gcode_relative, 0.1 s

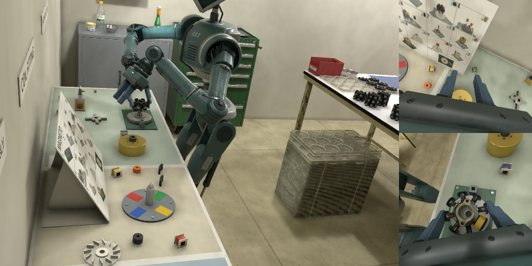R 342 46 945, -24 56 -79, 92 38 -1, 86. L 480 370 1093, 61 15 -78, 24 -97 1, 36. Base. Camera 643 1778 1649, -30 -85 -42, -95 27 14

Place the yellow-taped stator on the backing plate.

T1 G91 G1 X0.1 Y-0.4 Z-0.2 A0.0 B0.0 C0.0 S76.5
